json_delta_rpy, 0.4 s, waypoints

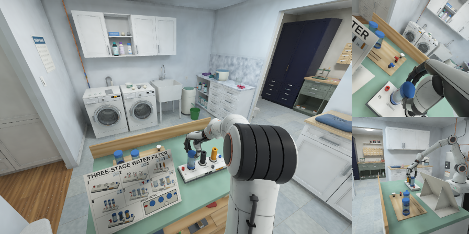R 654 -98 1021, 0 2 -100, 94 34 1, 49, tips 21 30 176, 34 101 178, 9 100 178, -15 61 80, -31 59 72. Base. Camera 30 138 1644, 86 -18 -48, -20 -98 0

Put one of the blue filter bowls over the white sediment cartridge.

{"arm": {"position": {"x": -1.8, "y": 0.9, "z": -0.9}, "rotation": {"roll": -0.3, "pitch": 0.5, "yaw": -27.3}, "grip": 0.25, "thumb": {"thumb_x": 2.0, "thumb_y": 17.0, "thumb_z": -3.0}, "index": {"index_x": -1.6, "index_y": -9.2, "index_z": -1.5}, "middle": {"middle_x": -0.4, "middle_y": -8.8, "middle_z": -2.9}, "ring": {"ring_x": 0.5, "ring_y": -0.2, "ring_z": -0.6}, "little": {"little_x": 0.6, "little_y": 0.0, "little_z": 0.0}}, "base": {"forward": 0.0, "left": 0.1, "turn_left": 0.0}}
